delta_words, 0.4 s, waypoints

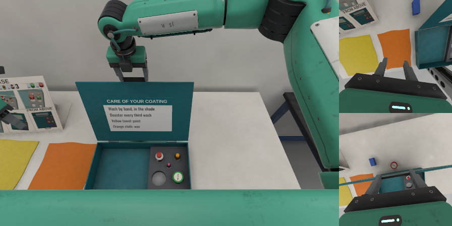R -128 396 438, 1 99 15, 100 -1 -1, 80. L -507 444 275, 0 100 0, 94 0 -35, 47. Base. Head 0 54. Camera 789, 0 82 58, 100 0 0

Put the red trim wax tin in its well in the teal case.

R left 1 up 12 near 150 tipnear 9 close 6 L right 0 B500500500
